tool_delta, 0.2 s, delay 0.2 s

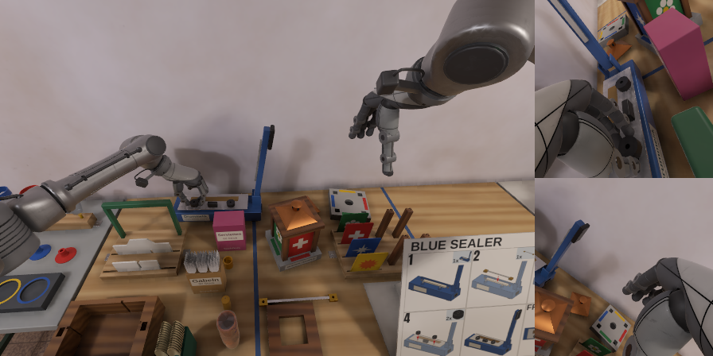R 192 259 388, 0 100 0, -10 0 100, 104, tips 9 -10 133, 25 112 135, 7 113 135, -11 113 131. L -245 584 567, -2 100 -1, -97 -2 -26, 22, tips 16 -33 135, 26 -74 135, 7 -68 136, -11 -43 71. Base. Head -6 40. Camera 669, 0 65 76, 100 0 0

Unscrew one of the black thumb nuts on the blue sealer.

R502499499500500500500 L504500500501501406481t502478492i499512497m499511494r500500496 B500500499
